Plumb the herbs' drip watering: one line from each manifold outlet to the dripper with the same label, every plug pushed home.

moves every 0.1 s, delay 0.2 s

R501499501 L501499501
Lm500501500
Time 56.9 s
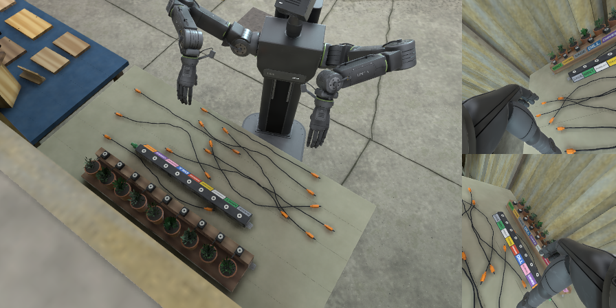C560 R463748462500600500477500403080t513490603i518589604m503590605r489590602l476588586e448720556 L574750416500600500523500597081t513510603i518411604m503410605r489410602l476412586e650706470

Li498500500m500516499r500509501l500502501
Li497500500m500537488r500536496l502520506
L501500501i496500500m501547468r502554473l505545497
Li497500500m502536463r502545457l506552473
Lm502517472r502521459l504534460
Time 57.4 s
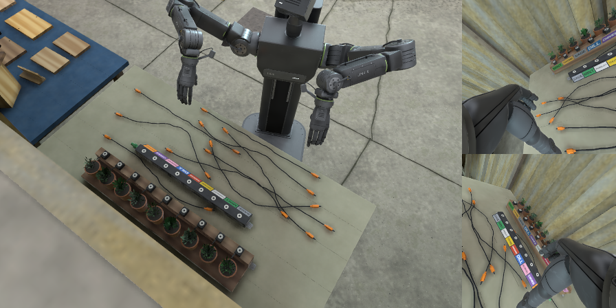C560 R463748462500600500476500403080t513490603i518589604m503590605r489590602l476588586e448719556 L574750416500600500523500597069t513510603i515411604m504447593r489445597l478433591e650706470

Li499500500
Lm500502494l500500487
Lm500500496r500500498l501500498
Rm500499500 Lr500500499l500500498
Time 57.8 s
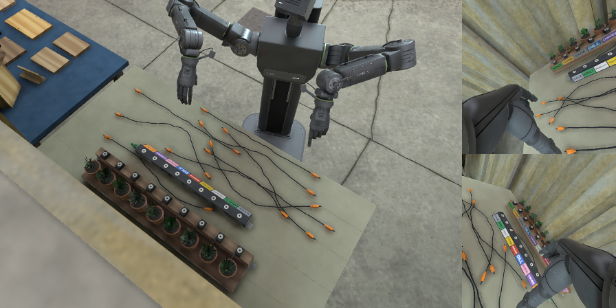C560 R463748462500600500476500403080t513490603i518589604m503590605r489590602l476588586e448719556 L574750416500600500523500597060t513511603i513411604m505464565r491466557l482468552e650706470

Ri498500500m500484499r500491501l500498501
Ri496500500m500463488r500464495l502480506
Ri496500500m501452468r502446473l505455497
Ri497500500m502464463r502456456l506448473
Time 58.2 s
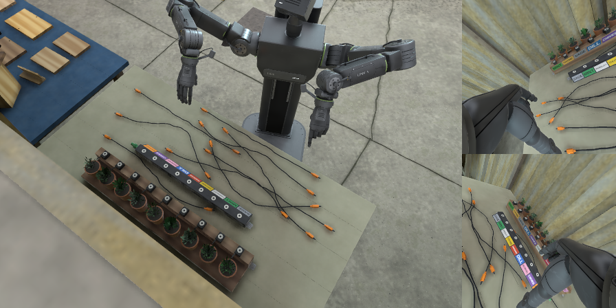C560 R463748462500600500476500403078t513490603i516589604m503572603r489577603l477583588e448719556 L574750416500600500523500597061t513511603i513411604m505463562r491466556l482468551e650706470

Rm502483472l504466460
Rm501496488
Rm500499494l500500487
Rm500500496r500500498l501500498
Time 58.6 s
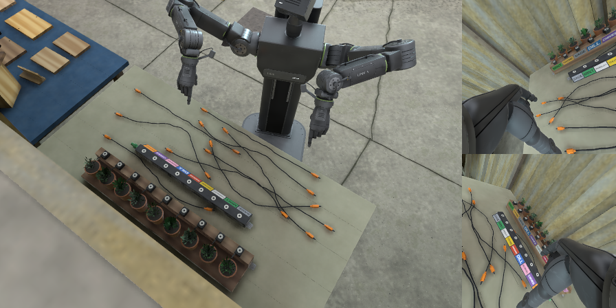C560 R463748462500600500476500403060t513489603i513589604m505537566r491533560l482532555e448719556 L574750416500600500523500597061t513511603i513411604m505463562r491466556l482468550e650706470

R501498501r500500498l500500498 L501498501
R501493501e500494499 L501493501e500494500
R501487501r500500498e500487499 L501486501e500487500
R501479501e500479499 L501479501e500480499
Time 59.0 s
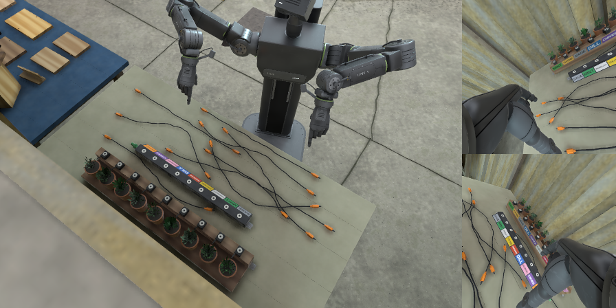C560 R463747462500600500476500403061t513489603i513589604m505537563r491533558l482532551e448719556 L574750416500600500523500597061t513511603i513411604m505463562r491466556l482468550e650706470

R501473501e501474499 L501473501e500475499
R501467501r500500499e502470499 L501468501e499473500
R501468501e502471499 L501469501e499473500
R501471501e501472499 L501471501e499474500
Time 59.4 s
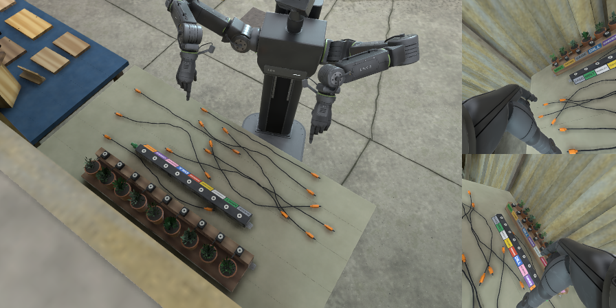C560 R463739462500600500476500403061t513489603i513589604m505537563r491533557l482532550e448711556 L574741416500600500523500597061t513511603i513411604m505463562r491466556l482468550e650698470

R501473501e500474499 L501473501e500474500
R501475501e500474500 L501475501e500474499
R501474501e500474500 L501475501e500474499
R501473501e500473500 L501474501e500474499
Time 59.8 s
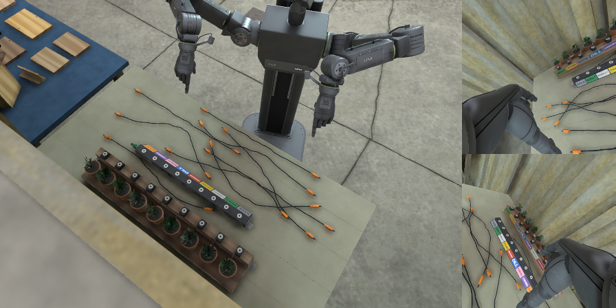C560 R463730462500600500476500403061t513489603i513589604m505537563r491533556l482532550e449702556 L574732416500600500523500597061t513511603i513411604m505463562r491466556l482468550e650689470

R501472501e500473499 L501473501e500474499
R501473501e500473499 L501473501e500474500
R501474501e500474499 L501473501e500474500
R501473501e500473500 L501473501e500474500
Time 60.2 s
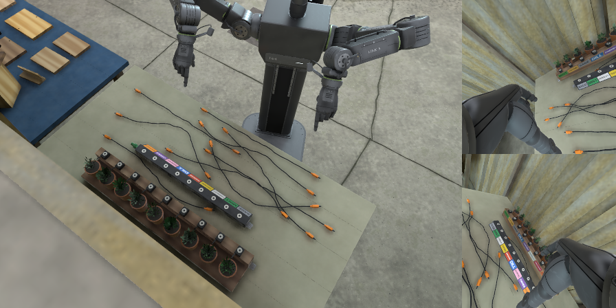C560 R463720462500600500476500403061t513489603i513589604m505537563r491533556l482532550e449693556 L574723416500600500523500597061t513511603i513411604m505463562r491466556l482468550e650680470

R501473502e500473500 L501473501e500474499
R501473502e500473500 L501473501e500473499
R502473501e500473499 L501473501e500473499
R502475501e499474499 L501475501e500474499
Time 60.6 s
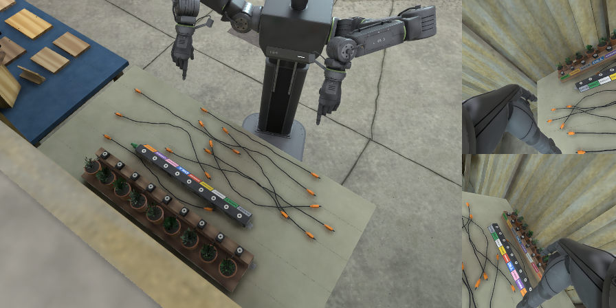C560 R463712462500600500476500403061t513489603i513589604m505537563r491533556l482532550e449684556 L574714416500600500523500597061t513511603i513411604m505463562r491466556l482468550e650671470

R501480501e499476499 L501480501e500475499
R501487501e499484500 L502487501e500483499
hold
hold
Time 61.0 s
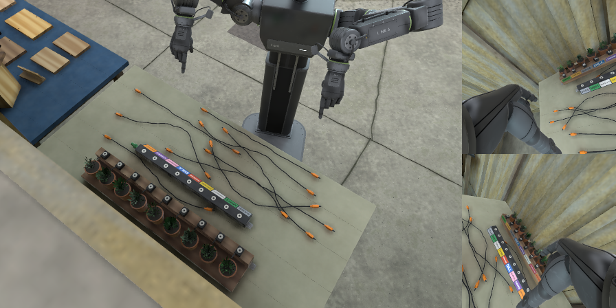C560 R463704462500600500477500403061t513489603i513589604m505537563r491533556l482532550e448676556 L574707416500600500523500597061t513511603i513411604m505463562r491466556l482468550e650662470

L501499501
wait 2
B501499498
B505494490
B511486478
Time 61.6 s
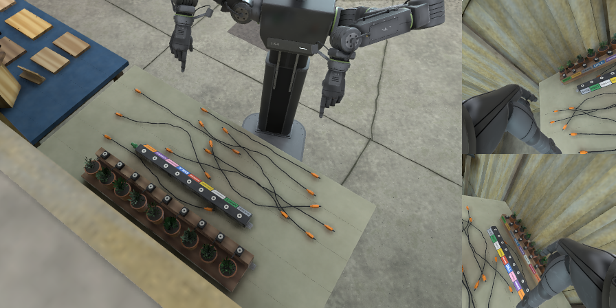C560 R463704462500600500476500403061t513489603i513589604m505537563r491533556l482532550e448676556 L574706416500600500523500597061t513511603i513411604m505463562r491466556l482468550e650662469

B517477466
B522470454
B527463444
B531457435
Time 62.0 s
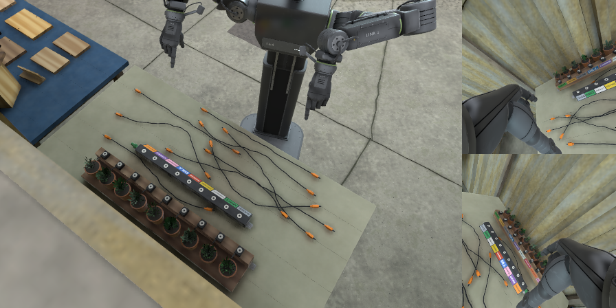C560 R447704468499600500468500405061t513489603i513589604m505537563r491533556l482532550e440676563 L554706412500600500532500595061t513511603i513411604m505463562r491466556l482468550e632662458

B534452429
B536449423
B537446420
B537445419
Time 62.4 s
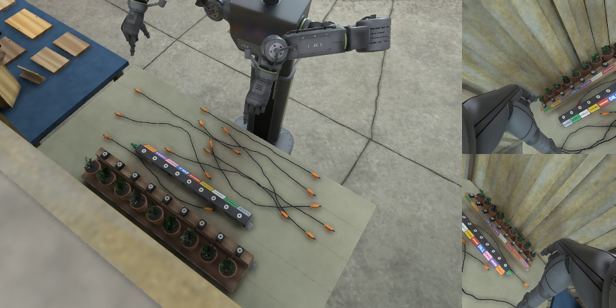C560 R411704486500600500449500414061t513489603i513589604m505537563r491533556l482532550e423676581 L504707410500600500550500586061t513511603i513411604m505463562r491466556l482468550e591662440

B536446420
B535449423
B533453428
B531457435
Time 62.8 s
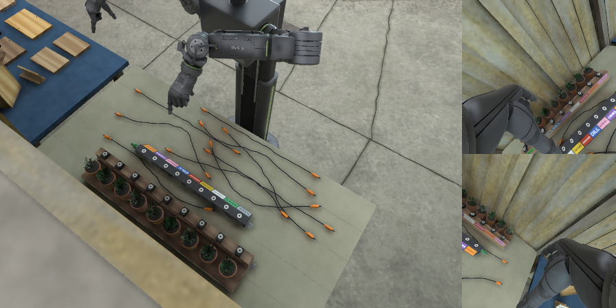C560 R374704516500600500431500428061t513489603i513589604m505537563r491533556l482532550e410676605 L448707421500600500569500573061t513511603i513411604m505463562r491466556l482468550e541662429

B527463444
B522470454
B516478465
B511485477
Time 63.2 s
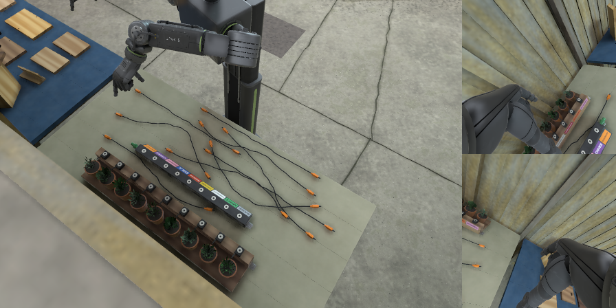C560 R354704543500600500420500440061t513489603i513589604m505537563r491533556l482532550e403676624 L410707436501600500580500560061t513511603i513411604m505463562r491466556l482468550e503662429

hold
hold
hold
hold
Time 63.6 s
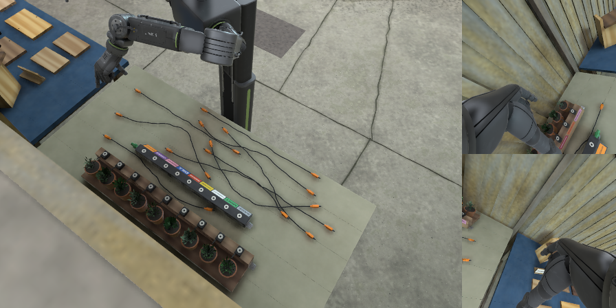C560 R350704550500600500417500444061t513489603i513589604m505537563r491533556l482532550e402675629 L402706441500600500582500557061t513511603i513411604m505463562r491466556l482468550e495662429

R499500501
hold
hold
hold
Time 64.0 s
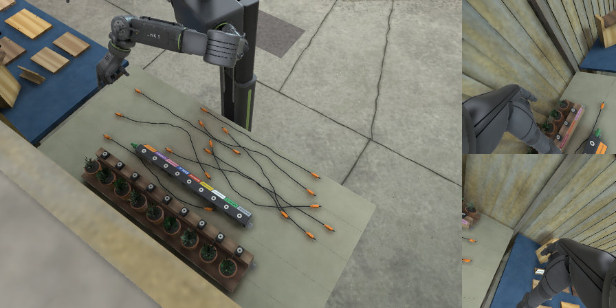C560 R350704549500600500417500444061t513489603i513589604m505537563r491533556l482532550e402675629 L402706441500600500582500557061t513511603i513411604m505463562r491466556l482468550e494662430

hold
hold
hold
hold
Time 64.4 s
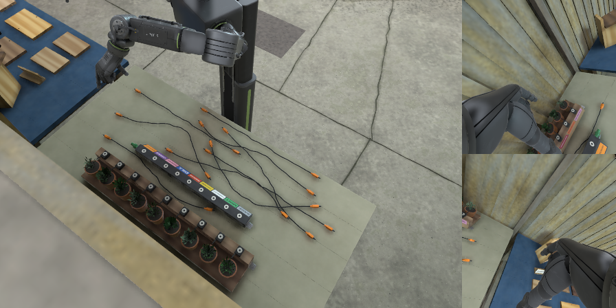C560 R350704549500600500417500443061t513489603i513589604m505537563r491533556l482532550e402676629 L402706441500600500582500557061t513511603i513411604m505463562r491466556l482468550e494662430

hold
L501500500
L500503499499501500500
L498508497496503499500e494506496
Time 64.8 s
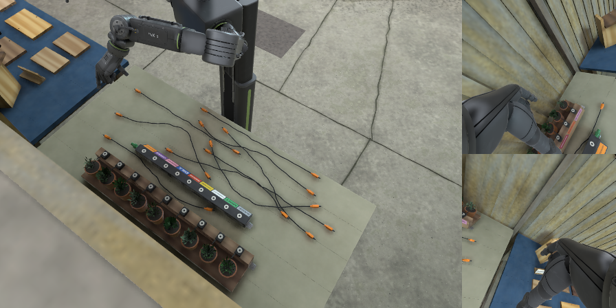C560 R350704549500600500417500443061t513489603i513589604m505537563r491533556l482532550e402675629 L402706441500600500582500557061t513511603i513411604m505463562r491466556l482468550e494662430

L494515495493506498500e489512492
L490524492490509498500e484519488
L486531490488512497500e481526484
L483538489485515498500e478533482
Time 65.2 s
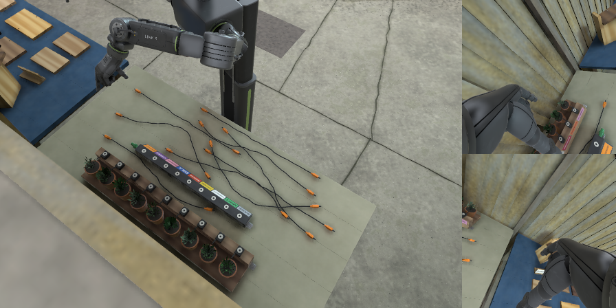C560 R350704549500600500417500443061t513489603i513589604m505537563r491533556l482532550e402676629 L400711439502600493585502552061t513511603i513411604m505463562r491466556l482468550e491665428

L481544489482517498500e476541480
L480549490480519499500e476548480
L480552491479520500500e478555480
L480554493478521501500e480562482
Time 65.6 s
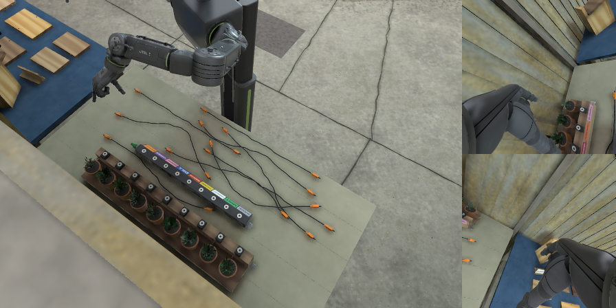C560 R350704549500600500417500443061t513489603i513589604m505537563r491533556l482532550e402676629 L393725435502596474594507534061t513511603i513411604m505463562r491466556l482468550e483678421

L482554495477520503500e484570484
L485553497476519505500e490576487
L490551498476517507500e496577491
L496548499476514508500e504578496
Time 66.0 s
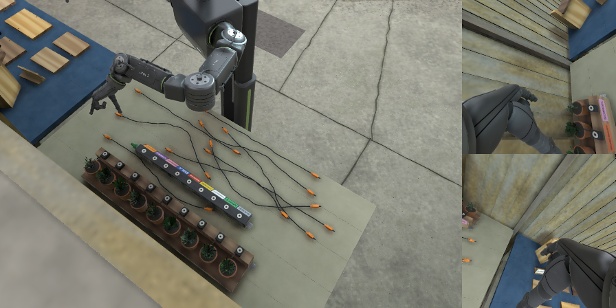C560 R350704549500600500418500443061t513489603i513589604m505537563r491533556l482532550e402676629 L386743432491586450599515508061t513511603i513411604m505463562r491466556l482468550e477700416

L502544498475511508500e510578501
L508538498475508509500e517576505
L515534497475505508500e523571509
L521529497475502508500e527565513
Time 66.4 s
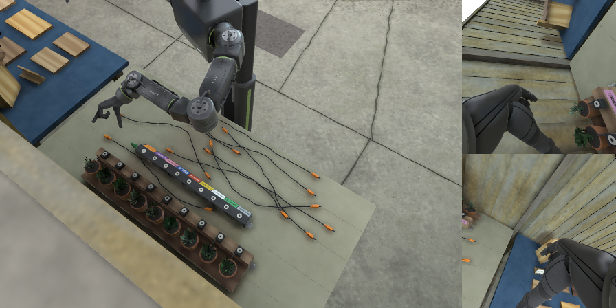C560 R350704549500600500418500443061t513489603i513589604m505537563r491533556l482532550e402676629 L384758430476568430597522488061t513511603i513411604m505463562r491466556l482468550e480726415

L526524496476499507500e530558515
L529520496477497506500e531551517
L531515496478496505500e531544517
L531511497479496503500e530536517
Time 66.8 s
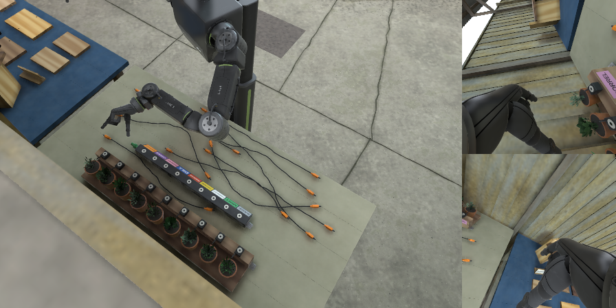C560 R350704549500600500418500443061t513489603i513589604m505537563r491533556l482532550e402676629 L392766429471544415595526481061t513511603i513411604m505463562r491466556l482468550e489746420

L529508498482496502500e527529516
L526506499485496502500e523523515
L521504499488496501500e518517512
L516502499491497501500e512511508
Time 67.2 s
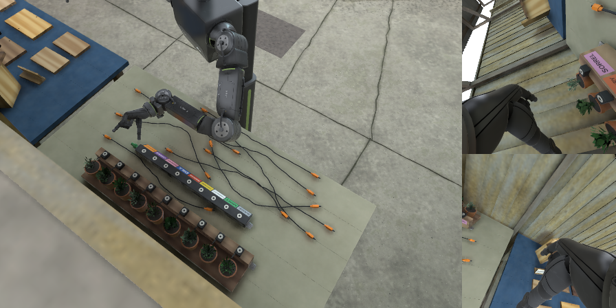C560 R350704549500600500418500443061t513489603i513589604m505537563r491533556l482532550e402675629 L401769428474524406595524479061t513511603i513411604m505463562r491466556l482468550e499757425

Le506506505
L505500500
hold
hold
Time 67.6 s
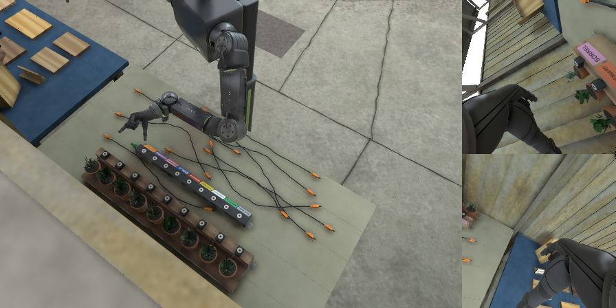C560 R350704549500600500418500443061t513489603i513589604m505537563r491533556l482532550e402675629 L405769427476516404595524480061t513511603i513411604m505463562r491466556l482468550e503760427

hold
hold
hold
L502499500
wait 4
R499501502
R493505506499501501500
R483513513499502503500
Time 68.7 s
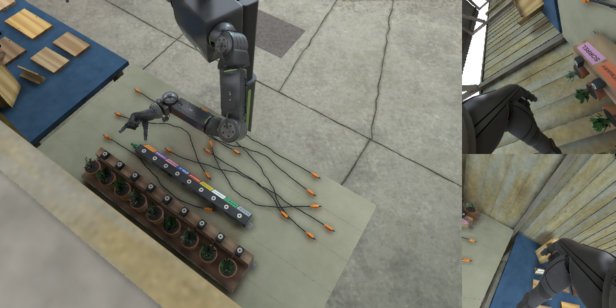C560 R350704549500600500418500443061t513489603i513589604m505537563r491533556l482532550e402676629 L405769427476516404595524480061t513511603i513411604m505463562r491466556l482468550e503760427

R472524520498504505500
R463537525498505506500e487545513
R457551525499505507500e483559512
R455565520500503508500e480572508
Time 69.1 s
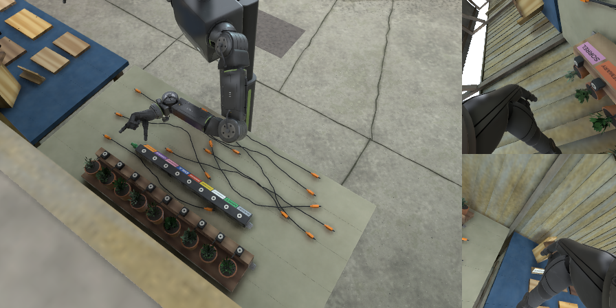C560 R342711555496600498416496447061t513489603i513589604m505537563r491533556l482532550e400684632 L405769427476516404595524480061t513511603i513411604m505463562r491466556l482468550e503760427

R457578509501501510500e478579500
R463589492503498511500e478588490
R473594470505494512500e477591477
R486592445506489514500e477592462
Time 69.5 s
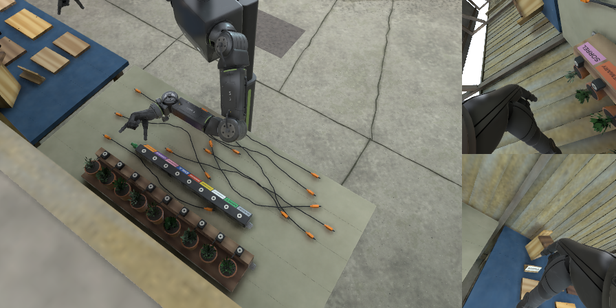C560 R326736560486599499415488448061t513489603i513589604m505537563r491533556l482532550e393710633 L405769428476516404595524480061t513511603i513411604m505463562r491466556l482468550e503760427

R500585420506484517500e478588448
R514571399506480520500e482582436
R528553385505477523500e486572427
R542532377503475526500e490559422
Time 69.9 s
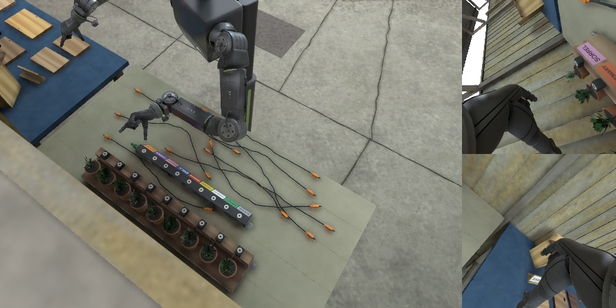C560 R322766538470595502427479435061t513489603i513589604m505537563r491533556l482532550e385740618 L405769428476516404595523480061t513511603i513411604m505463562r491466556l482468550e503760427

R554513377501474527500e494547422
R561498385498475527500e498536426
R563487399497477525500e502526433
R553483422497482523500e503517446
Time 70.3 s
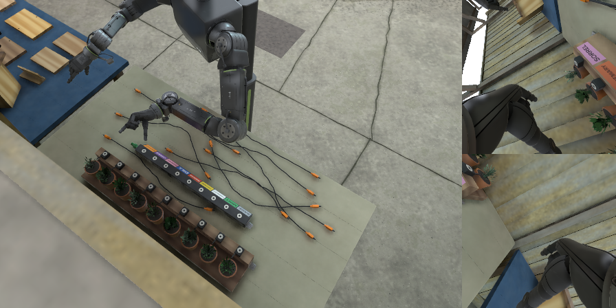C560 R336773497444582493458464417061t513489603i513589604m505537563r491533556l482532550e383758593 L405769427476516404595524480061t513511603i513411604m505463562r491466556l482468550e503760427

R527487458502489522500e503509468
R503494487505496518500e502504488
R493498503505499512500
hold
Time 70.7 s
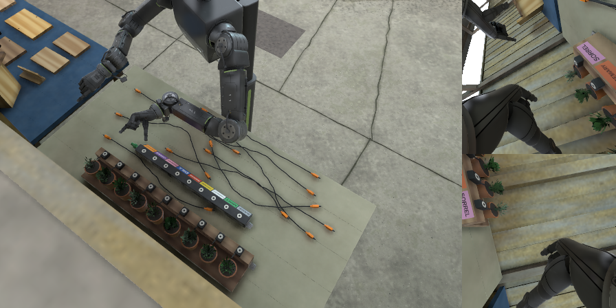C560 R347769477426566484481457411061t513489603i513589604m505537563r491533556l482532550e384762579 L406769427476516404595524480061t513511603i513411604m505463562r491466556l482468550e503760427

hold
hold
hold
hold
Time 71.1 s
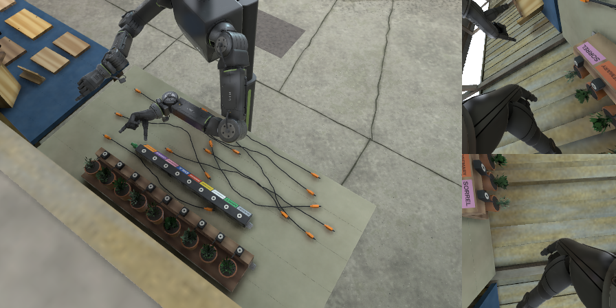C560 R346768478423563485484459410061t513489603i513589604m505537563r491533556l482532550e384762580 L405769427476516404595524480061t513511603i513411604m505463562r491466556l482468550e503760427

hold
R501499502
hold
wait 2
R503507496502502499500t500503501i500497501 L508499497t500497501i500503501e508501501
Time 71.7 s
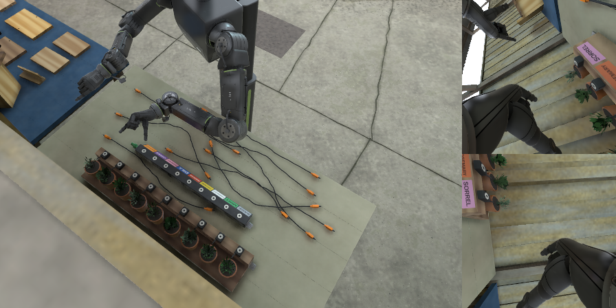C560 R346768478423563485484459410061t513489603i513589604m505537563r491533556l482532550e384762580 L405769427476516404595524480061t513511603i513411604m505463562r491466556l482468550e503760427

R506517490503504498500t500508501i500492501 L516498492t500492501i500508501e519500501
R509530483506507496500t500511497i500489496 L527498487t500489497i500511496e533499502
R512539478508509494500t500511493i500488491 L535499486t500489492i500512491e540494501
R513544476510510492500t500511488i500489487 L539502492t500489488i500512487e542495505
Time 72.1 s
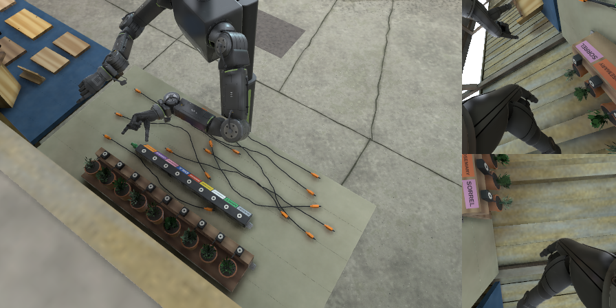C560 R347773476424565490479462410049t513497604i513580605m505537563r491533556l482532550e385764575 L410769425476516404595524480049t513503604i513420605m505463562r491466556l482468550e509759427

R512546477511511492500t500510489i500490490 L538506502500499500500t500490489i500510490e537496507
R510543481511510492500t501512493i501490495 L528510514503498499500t501488493i501510495e524507513
R508540484510509493500t501511496i501490498 L516511522507497497500t501489497i501510499e510517518
R506533488508508494500t501509499i501495500 L505510524512496495500t501491499i501505500e499526522
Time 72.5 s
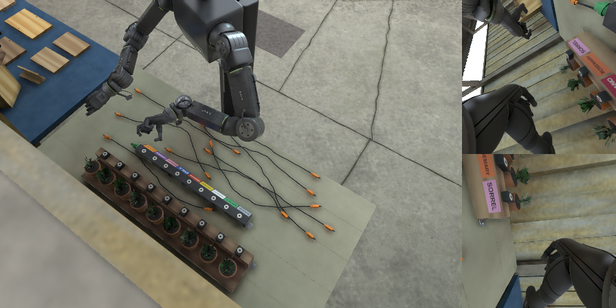C560 R351789468430571508465476410028t513511592i513566592m505537563r491533556l482532550e391768561 L422770424476517404595524481028t513489592i513434592m505463562r491466556l482468550e522758429

R505527491506507495500t500503499i500496500 L499507522515495494500t500497500i500504500e492528524
R504523493505506496500 L497506520517494494500e488529525
R504521494505505496500i500498500 L496505518517494494500e485528526
R503521495505504496500t500501500 L496505518518495493500t500499500e483528528
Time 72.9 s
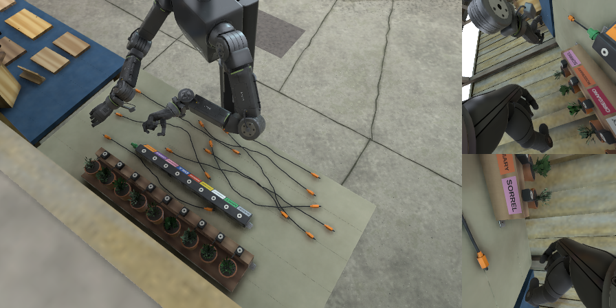C560 R353800464436575520456486411017t514518590i514560592m505537563r491533556l482532550e395769552 L423774431483533407597520489017t514482591i514441592m505463562r491466556l482468550e521767437

R503520496504504496500 L496504517518495493500e481529533
R502521496504504497500t500504499i501495498m500500499r500501499l501500499 L495504517518495493500t500497498i501505498m500500499r500500499l501500499e480536552
R502521496503504497500t500501500i500500501m500500499 L495504517517495494500t500499500i500501500m499500500r500499500l501500500e477542575
R502521497504504497500i500501500m499500500 L496505517517494494500t500499500i500499500m500500501r500499500e472541596
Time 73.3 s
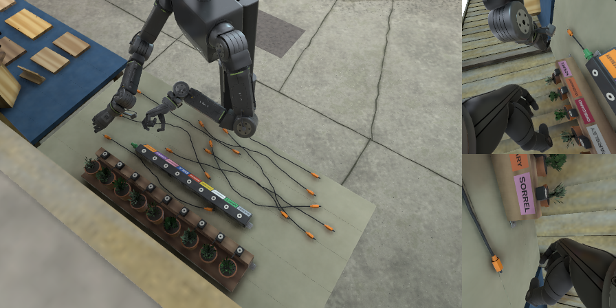C560 R354807463441576527451493413015t514519590i514558591m505537562r491533556l482532550e398769546 L422777437492553416599513499015t514481591i514442591m505463562r491466556l482468550e515777448

R502521498503504497500m500500501 L497507516517494494500m500500501r500500501e465532605
R501520499503503498500l500500501 L497508514515495494500e462518598
R501519500502502498500 L497508512513496494500e464506582
R501515499 L498507508510497496500e471499558
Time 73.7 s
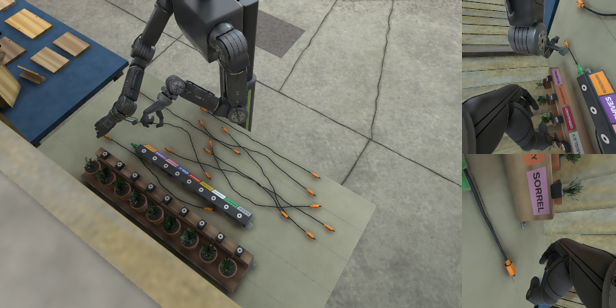C560 R354815462445576533446498416015t514520590i514559591m505537563r491534555l482533550e401768540 L421779442501570428600505507015t514480591i514441591m505463563r492466556l482467550e505789481

R501511500 L499507506507497497500r500500499e480496538
Le489497520
R501502500
L501500501500500500500
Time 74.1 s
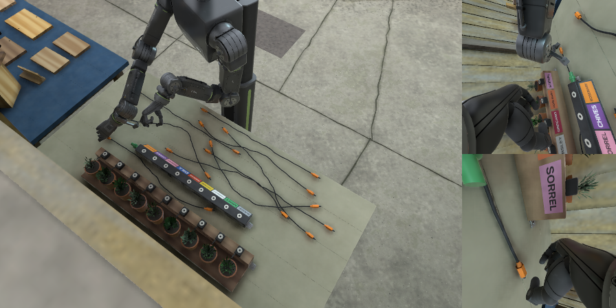C560 R354820461446577535446500416015t514520590i514559591m505537563r491534555l482533550e403768538 L420782445507576436599500511015t514480591i514441591m505463563r492466556l482468550e497788497

hold
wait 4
L500498501
hold
hold
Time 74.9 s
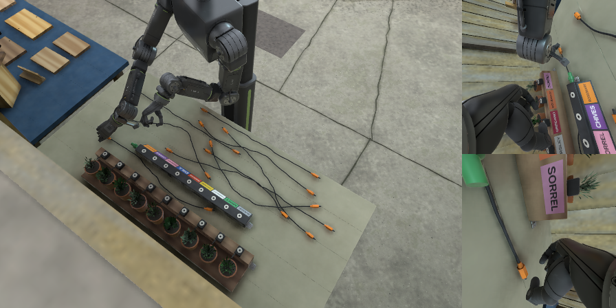C560 R354820461446577535446500416015t514520590i514559591m505537563r491534555l482533550e403768538 L420782445507576436599500511015t514480591i514441591m505463563r492466555l482468550e497788498

hold
R500503503
R500507504500499500500
R500513505500498500500
R501516504500497500500
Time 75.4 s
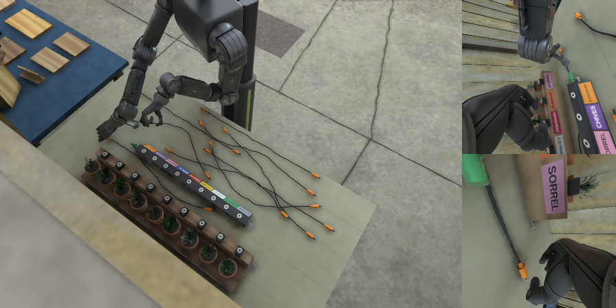C560 R354821462446577535446500416015t514520590i514559591m505537563r491534555l482533550e403768539 L420782445507576436599500511015t514480591i514441591m505463563r492466555l482468550e496788498

R501516503
R501514502
R501510501
R501507501
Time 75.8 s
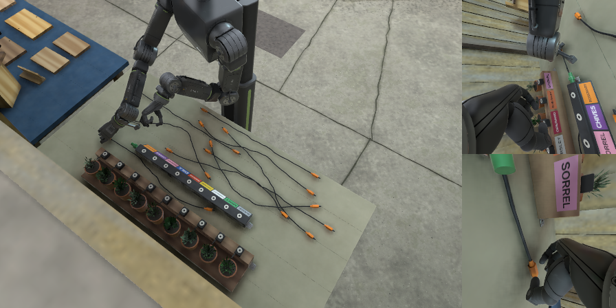C560 R354826463445577533448500414015t514520590i514559591m505537563r491534555l482533550e404769539 L420782445507576436599500511015t514480591i514441591m505463563r492466555l482468550e496788498

R501504500
hold
hold
Rt501502501i500498501
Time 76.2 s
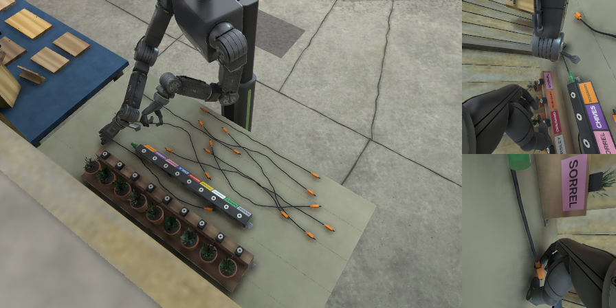C560 R354828463445577533448500414015t513520590i514559591m505537563r491534555l482533550e405769538 L420782445507576436599500511015t514480591i514441591m505463563r492466555l482468550e496788498

Rt501505501i500496501
Rt501505500e497498499
Ri501495500
R501502502i501495500
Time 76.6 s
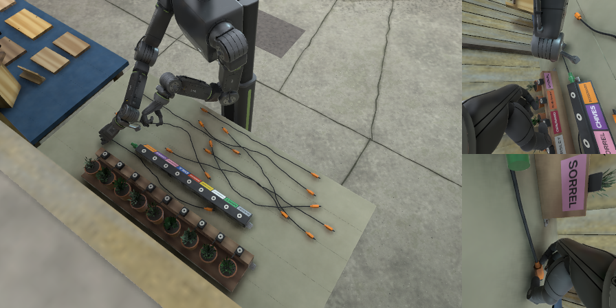C560 R354828462445577533448500414011t513523591i514557592m505537563r491534555l482533550e404769538 L420782445507576436599500511015t514480591i514441591m505463563r492466555l482468550e496788498

Rt501501500i501495500
Rt501502500i501495500
Ri501495500
Rt501502500i501495500
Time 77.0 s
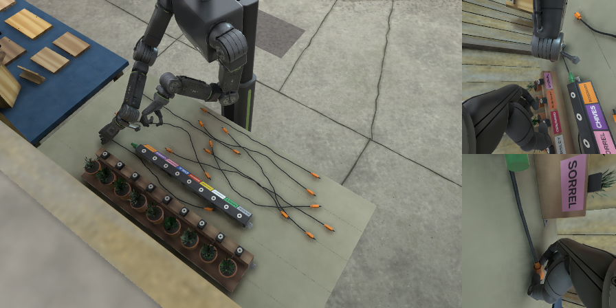C560 R354828462445577533448499414008t514525590i514555592m505537563r491534555l482533550e404768538 L420782445507576436599500511015t514480591i514441591m505463563r492466555l482468550e496788498

Rt501502500i501495500
Rt500502500i500495500
Rt500501500i500497500
Rt501503499i501495498m500500499l500500499
Rt501508496i502491495m500500497r500500497l500500498
Rt502511494i503487493l501500498
